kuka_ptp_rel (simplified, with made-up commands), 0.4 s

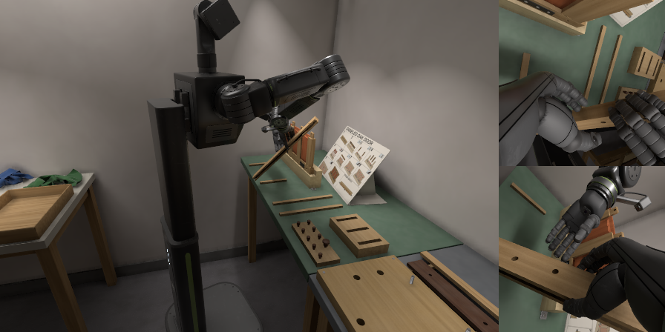R joints 108 14 -127 123 31 -53 82, 440 39 246, 29 -11 -95, 60 79 9, 38, tips 12 13 104, 18 63 106, 3 63 105, -11 62 102, -23 70 92. L joints 76 47 -102 87 139 -60 54, 449 98 231, -62 -78 -8, -35 18 92, 40, tips 13 -13 105, 18 -65 106, 4 -66 106, -11 -66 102, -23 -68 92. Torso joints 926. Base. Camera -272 -905 640, 44 81 -39, 88 -48 0

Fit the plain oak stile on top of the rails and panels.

R: PTP_REL {A1 0.10, A2 0.03, A3 0.03, A4 0.04, A5 0.10, A6 0.03, A7 -0.03}
R: GRIP(22.8)
L: PTP_REL {A1 -6.69, A2 -0.46, A3 5.62, A4 -1.68, A5 2.96, A6 2.75, A7 -15.97}
L: GRIP(40.1)
